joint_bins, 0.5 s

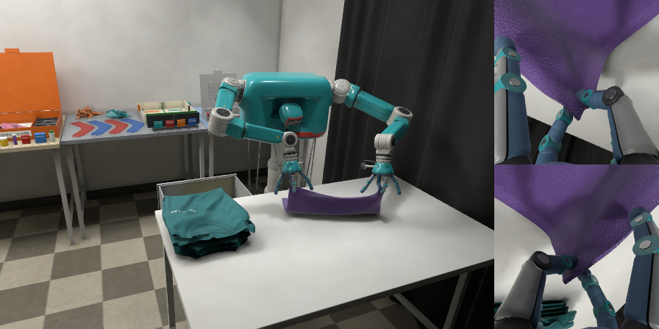R joints 73 31 -85 103 55 -71 101, 446 -48 928, 32 10 -94, 94 -14 31, 0, tips 0 -7 120, 75 0 122, 0 5 119, -75 0 122. L joints 43 61 -53 103 60 -70 41, 499 323 927, 31 -5 -95, -94 13 -31, 0, tips 0 8 120, 83 0 119, 0 -2 118, -75 0 122. Torso joints 539. Base. Camera 1773 -472 1615, -91 15 -39, 15 99 3

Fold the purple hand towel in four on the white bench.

121 123 121 137 111 122 143 0 128 128 128 128 128 128 128 128 128 128 128 128 115 133 126 141 116 135 137 0 128 128 128 128 128 128 128 128 128 128 128 128 128 128 128 128
